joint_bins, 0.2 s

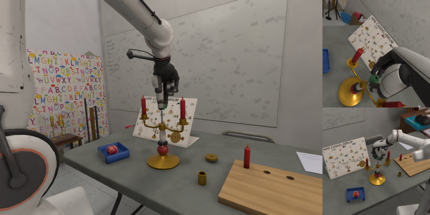R joints -23 -1 108 9 46 -47, 543 277 272, 0 -1 -100, 70 71 -1, 25, tips 22 43 176, 34 89 178, 9 90 177, -14 60 80, -31 59 72. Torso joints 419. Base. Camera 127 -311 378, 57 81 -16, 81 -58 -3

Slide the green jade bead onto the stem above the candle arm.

128 128 129 129 127 128 19 128 128 128 128 128 128 128 128 128 128 128 128 128 128 128 128 128 128 128
